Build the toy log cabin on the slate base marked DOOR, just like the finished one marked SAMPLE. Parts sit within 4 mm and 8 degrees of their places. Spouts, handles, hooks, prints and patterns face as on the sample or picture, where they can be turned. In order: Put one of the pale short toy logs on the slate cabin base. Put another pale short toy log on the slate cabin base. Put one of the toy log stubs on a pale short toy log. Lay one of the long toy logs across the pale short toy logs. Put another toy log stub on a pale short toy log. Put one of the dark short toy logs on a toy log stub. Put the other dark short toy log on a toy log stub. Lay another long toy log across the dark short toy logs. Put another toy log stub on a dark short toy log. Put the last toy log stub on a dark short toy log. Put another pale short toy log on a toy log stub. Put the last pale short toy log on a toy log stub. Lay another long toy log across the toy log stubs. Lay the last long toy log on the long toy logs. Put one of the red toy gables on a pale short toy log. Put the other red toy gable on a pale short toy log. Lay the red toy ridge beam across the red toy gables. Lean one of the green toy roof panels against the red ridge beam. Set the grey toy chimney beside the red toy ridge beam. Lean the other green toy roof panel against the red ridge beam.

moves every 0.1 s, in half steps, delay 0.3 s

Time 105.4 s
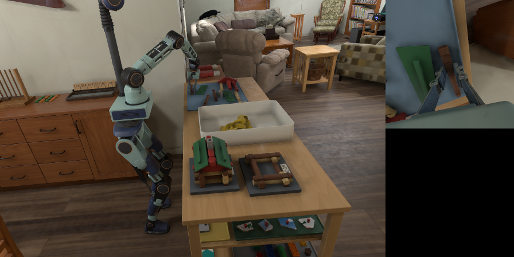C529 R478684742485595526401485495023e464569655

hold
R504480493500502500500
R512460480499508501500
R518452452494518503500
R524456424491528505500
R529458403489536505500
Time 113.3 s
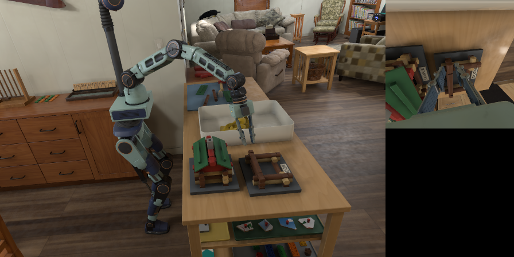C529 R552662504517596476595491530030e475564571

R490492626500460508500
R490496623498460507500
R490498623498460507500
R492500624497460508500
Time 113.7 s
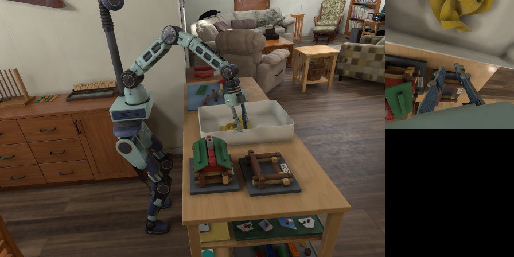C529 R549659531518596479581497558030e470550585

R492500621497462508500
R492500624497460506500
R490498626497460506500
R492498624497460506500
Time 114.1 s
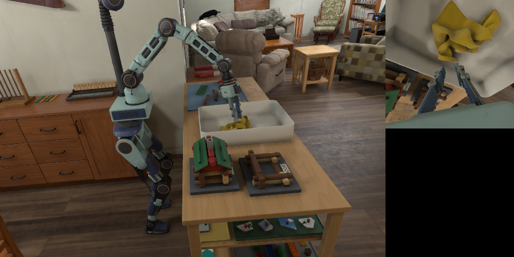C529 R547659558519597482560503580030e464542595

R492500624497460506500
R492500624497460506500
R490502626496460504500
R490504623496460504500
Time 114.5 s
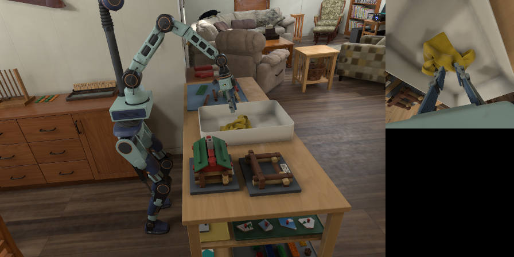C529 R544658585520597485533507594030e460538605

R490508626497460503500
R492512621497460503500
R490516623497460503500
R492516624494460503500
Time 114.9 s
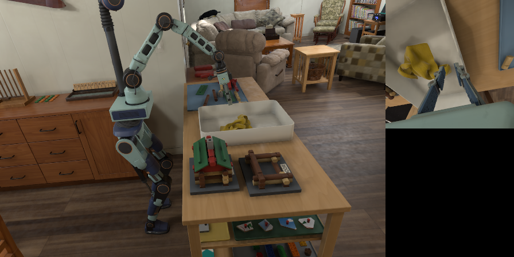C529 R542659613521597488502511599030e458537614

R492516624496458501500
R492516624496458501500
R492516621496460501500
R492516624496460501500
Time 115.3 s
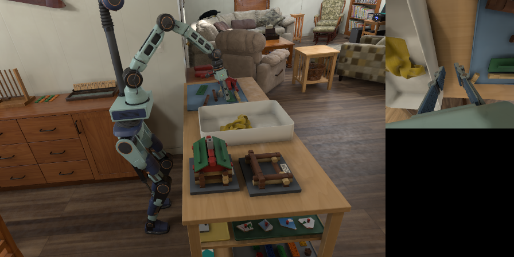C529 R539662640522597491472515595030e458540624

R492516621494460500500
R490516623494460500500
R490516626496460498500
R490518620496460498500
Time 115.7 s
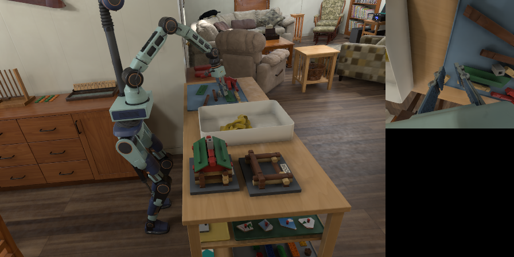C529 R537665667523597495444518581030e460546634

R490520623496458498500
R492522621496460498500
R491524617496462498500
R492524607494464497500
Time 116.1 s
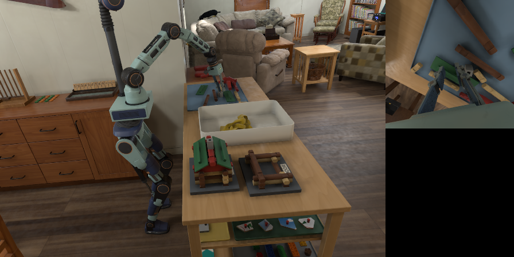C529 R534669694525597498423521560030e461555645

R495524585497470497500
R499524565497474497500
R502520540499482499500
R501514521500492500500
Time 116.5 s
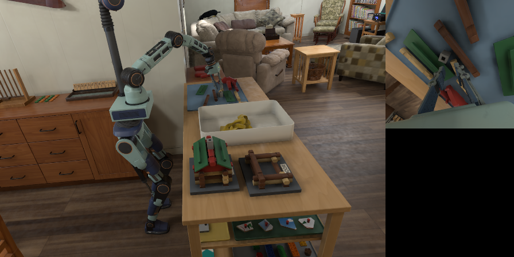C529 R532674719525597500409524534030e463570657

R501506507501496499500
hold
hold
hold
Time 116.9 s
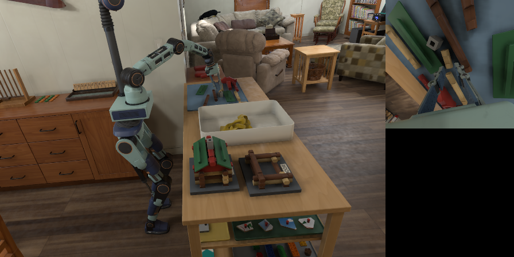C529 R532678729526597502405525521030e463580662

hold
R506512500500502500500
R510526499
R510530499
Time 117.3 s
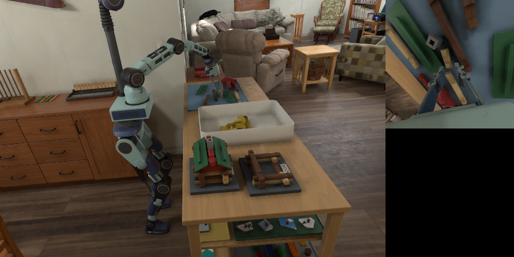C529 R532678729526596503405525520030e463580662

R508522500
R506514500
hold
R500502500
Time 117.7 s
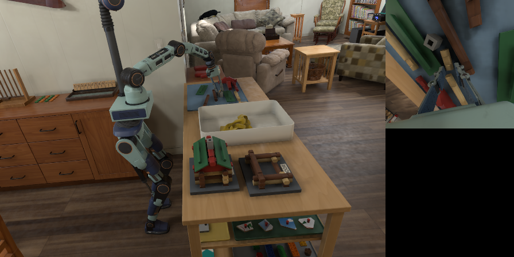C529 R533683729526596503405525521030e464584663

R500500500500500500470
hold
R500502500
hold
hold
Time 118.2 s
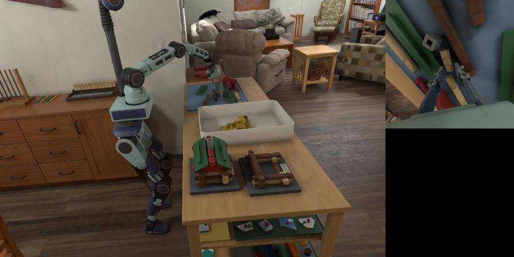C529 R534685729526596503406525521029e464586663

hold
hold
hold
R496482501
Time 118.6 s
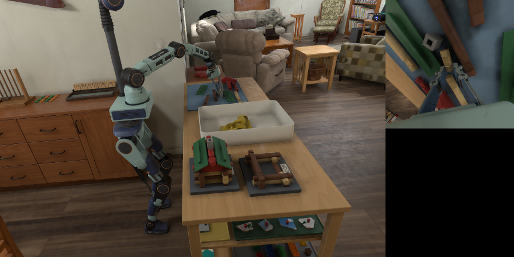C529 R534684729527596503406525521023e464586663

R489458503500498500500
R483428505500494500500
R479412507500490500500
R474398511499486501500
R471390514499484501500
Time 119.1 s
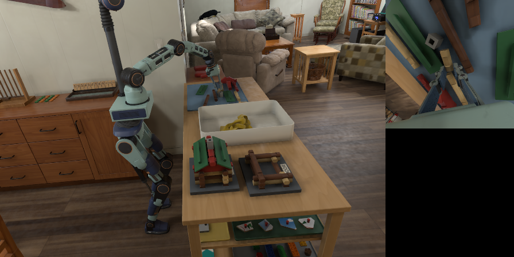C529 R532679729527596503405526520023e463582662

R469388514499484501500
R470390512500486500500
R473394512500486500500
R473402512499486501500
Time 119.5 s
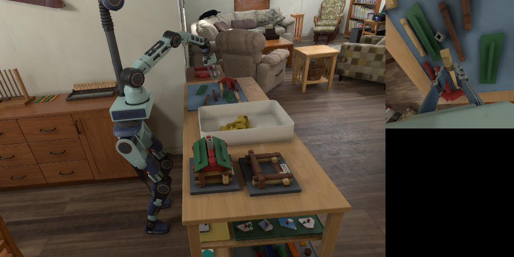C529 R527656732526596506404526509023e459568659

R477418511500488500500
R480438508500492500500
R487462504500496500500
R493476504500496500500
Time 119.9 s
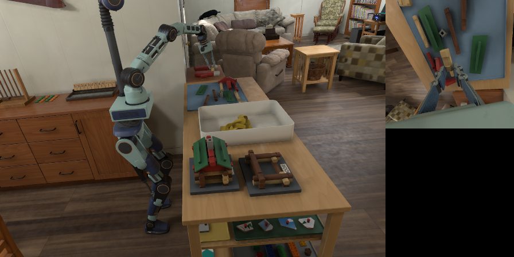C529 R520633734525596508403526499023e454558656

hold
hold
hold
hold
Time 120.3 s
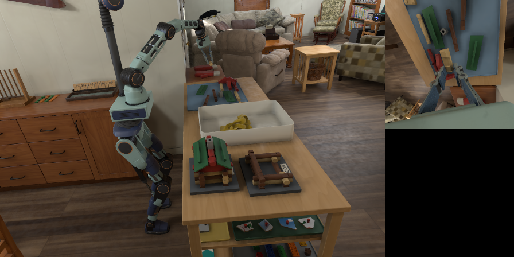C529 R518625735525596510404526495023e452554655

hold
B500499500
B500497500
B500495500
B500493500
B500492500
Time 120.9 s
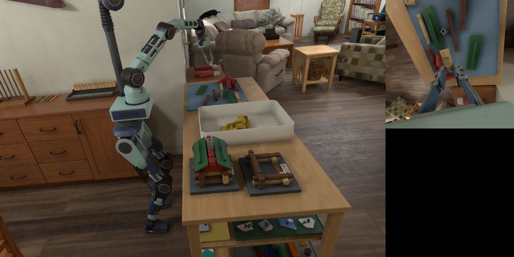C529 R518626735525596510404526495023e452554655

B500490500
B499488500
B499486500
B499484500
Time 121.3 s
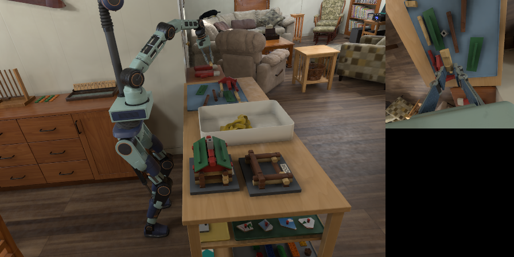C529 R518626732525596510404526495023e452554652

B500483500
B500481499
B500479499
B499477500
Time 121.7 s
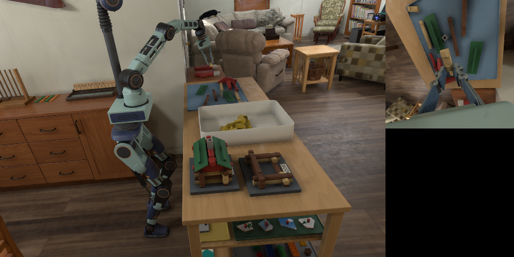C529 R518626726525596510404526495023e452554646

B499476500
B499475500
B499473500
B499471500
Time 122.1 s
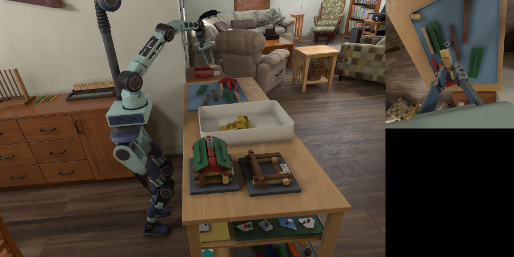C529 R519626717525596510404526495023e453554637

B499470500
B500469500
B500468499
B499467499
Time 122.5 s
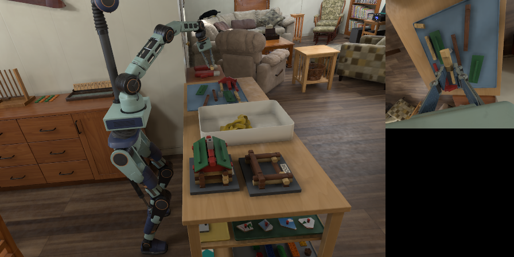C529 R518626705525596509404526495023e453554625

B498466500
B499465500
B499463500
B499463500
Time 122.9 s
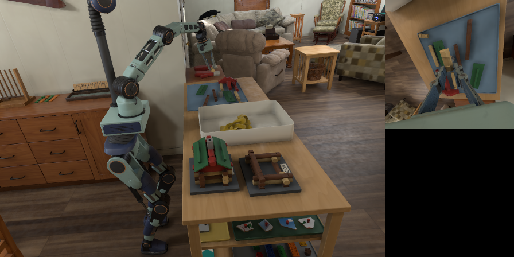C529 R519626691525596509403526496023e453554611

B499462499
B499461499
B499461500
B499461500
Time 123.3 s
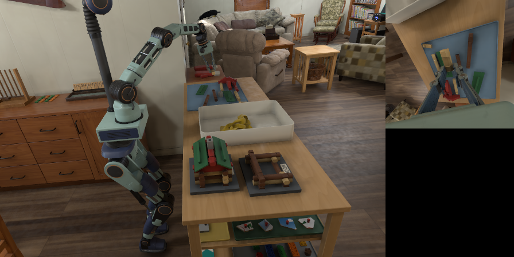C529 R519626675525596510404526496023e453554595

B499461500
B499460499
B499459499
B499459500
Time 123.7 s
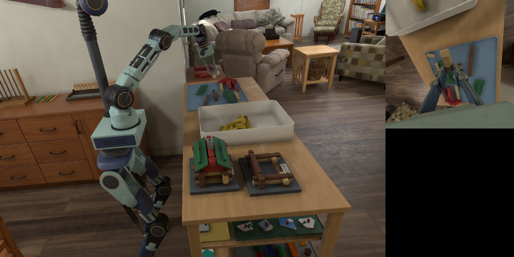C529 R520626658525596510404526496023e454554578

B499459500
B499460500
B499460500
B499460499
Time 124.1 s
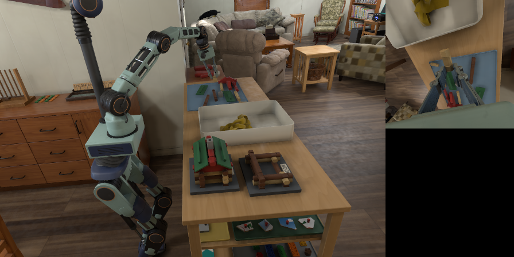C529 R520626640525596509404526496023e454554560

B498460499
B498460500
B499461500
B499462500
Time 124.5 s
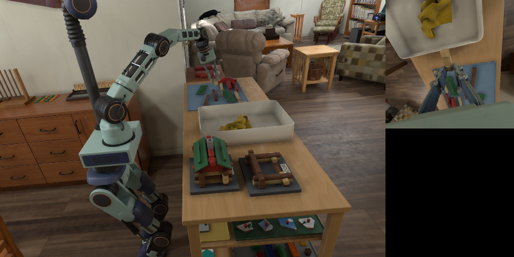C529 R520626622525596509404526496023e454554542

B499463499
B499463499
B499464500
B499465500
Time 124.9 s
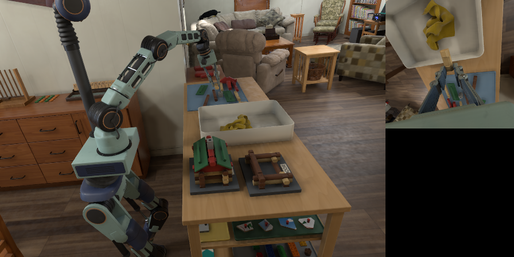C529 R521626605525596509404526496023e454554525

B499465500
B499467500
B499468500
B499469499
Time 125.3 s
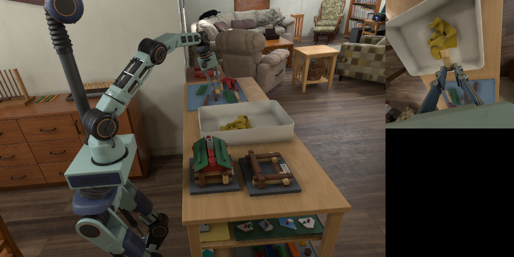C529 R521626589525596509403526496023e454554509

B500471499
B500472500
B499473500
B499474500
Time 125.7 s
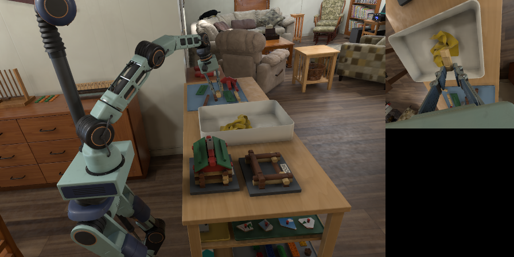C529 R521626574525596509403526496023e454554495

B499476500
B499478500
B499480500
B500482500
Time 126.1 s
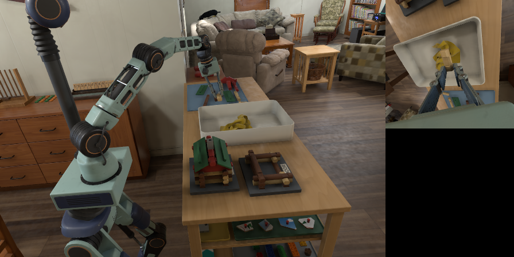C529 R521626562525596509403526496023e455554483

B500483500
B500484499
B499486499
B499488500
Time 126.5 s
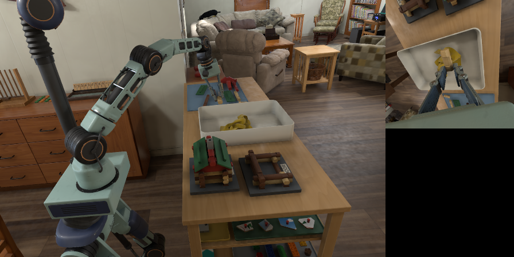C529 R521626553525596509403526496023e455554474

B500490500
B500492500
B500494500
B500496500
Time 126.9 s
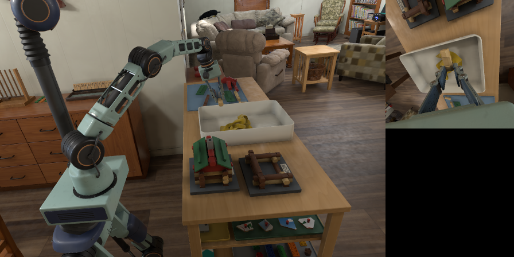C529 R521626547525596509403526496023e455554467

B500498500
B500499501
B500498504
B500495508
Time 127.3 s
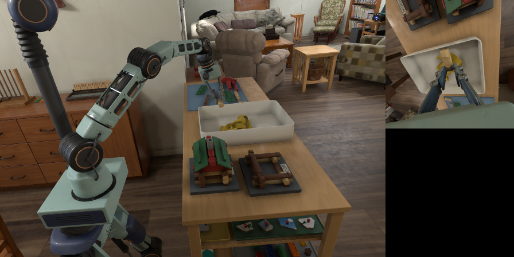C529 R521626544525596509403526496023e455554464

B500492513
B500489518
B500487523
B500485528
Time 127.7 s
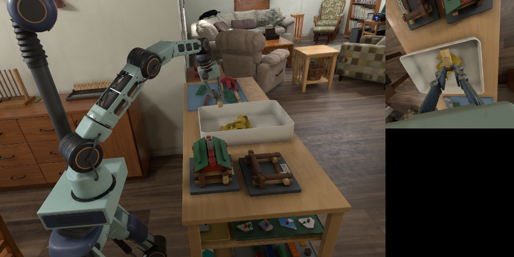C529 R520626544525596510404526495023e454554464

B500482532
B501479537
B501477541
B501475545
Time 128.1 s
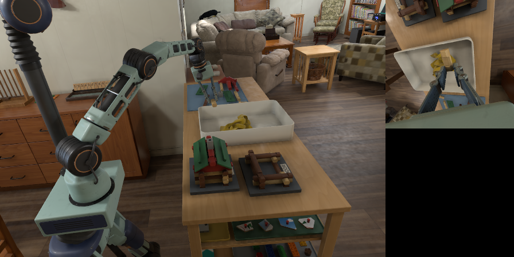C529 R511626547525596511404526489023e451554463

B501473548
B501471551
B501470555
B501468559
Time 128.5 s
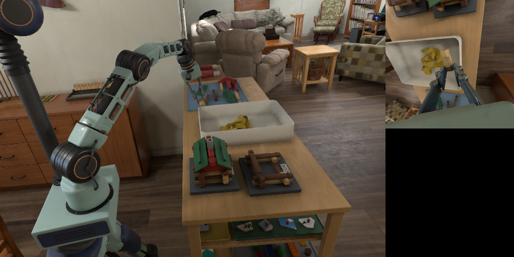C529 R494626550523596514406526477023e445554459

B502466561
B502464562
B502463564
B502463567
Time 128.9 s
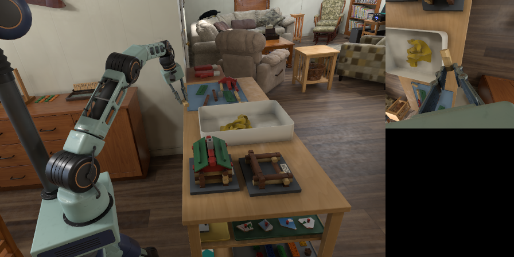C529 R471626552520596518411526462023e438554453

B502462569
B502461570
B502461570
B502461571
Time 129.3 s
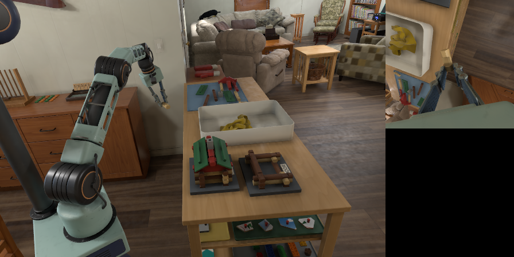C529 R444626548517596521421526445023e431554445

B502461571
B503460570
B503460570
B502461570
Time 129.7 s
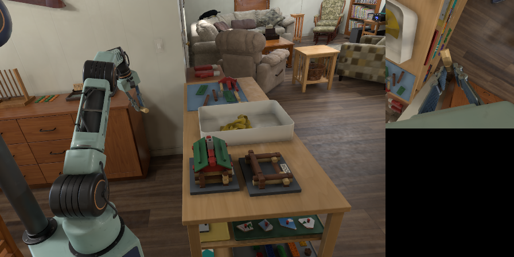C529 R416626538512596525434526429023e425554434

B502463567
B502464566
B502465564
B501465562
